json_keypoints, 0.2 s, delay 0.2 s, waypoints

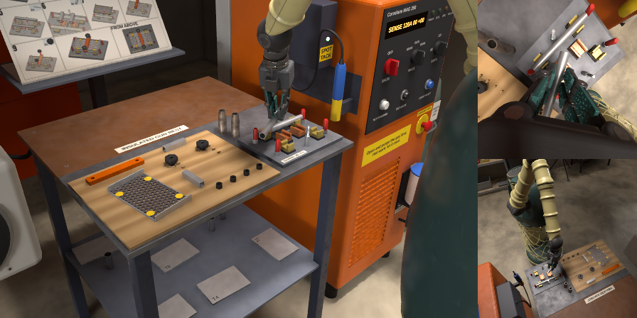R 628 -325 124, 5 -25 -97, -98 -18 -1, 17. Camera 124 692 646, 45 -73 -52, -85 -52 -1
{"arm": {"points": [621.8, -295.6, 239.9, 646.5, -322.1, 124.0, 610.0, -328.9, 123.7]}}

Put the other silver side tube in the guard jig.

{"arm": {"points": [581.0, -362.8, 229.9, 585.9, -394.6, 113.9, 565.9, -391.0, 113.8]}}
